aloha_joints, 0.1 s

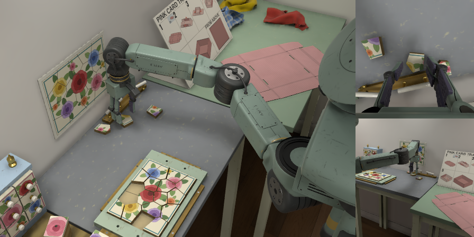R joints 46 98 -86 63 -84 97 -146, 847 -156 43, -1 0 -100, 28 96 0, 56. Torso joints 568. Base. Camera 176 680 976, 36 -65 -67, -88 -48 -1
[0.803, 1.717, -1.507, 1.105, -1.468, 1.699, -2.543, 0.47, 0.568, 0.000, 0.000, 0.000]

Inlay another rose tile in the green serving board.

[0.801, 1.713, -1.509, 1.104, -1.471, 1.694, -2.543, 0.47, 0.568, 0.000, 0.000, 0.000]
